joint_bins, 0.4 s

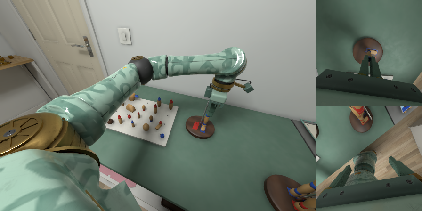R joints 135 44 -81 124 -100 126 -139, 379 -161 263, 0 0 -100, 0 -100 0, 110. L joints 107 32 -84 84 131 -119 25, 596 171 110, -1 -1 -100, -93 -37 2, 7. Torso joints 182. Base. Head 48 40. Camera 198 63 442, 51 57 -64, 74 -67 0

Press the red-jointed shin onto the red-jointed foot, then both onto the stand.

128 128 128 128 128 128 128 255 133 128 127 127 133 125 130 46 128 128 128 128 128 128
